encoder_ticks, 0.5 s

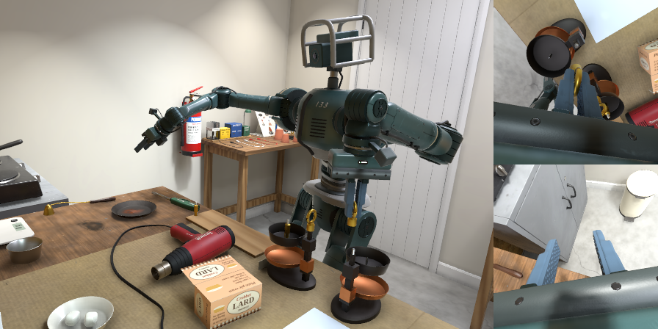R joints 99 46 -109 81 -131 76 93, 635 -411 1070, 49 -56 -67, -75 -66 1, 45. L joints 88 75 -69 74 -96 109 58, 428 557 1131, -1 0 -100, 87 -49 -1, 7. Torso joints 467. Base. Camera 947 1052 1394, -46 -85 -25, -88 47 5
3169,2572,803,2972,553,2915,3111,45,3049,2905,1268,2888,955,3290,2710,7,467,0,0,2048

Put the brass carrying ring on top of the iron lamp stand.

3169,2572,803,2972,553,2916,3110,45,3018,2922,1260,2869,955,3244,2689,0,467,0,0,2048
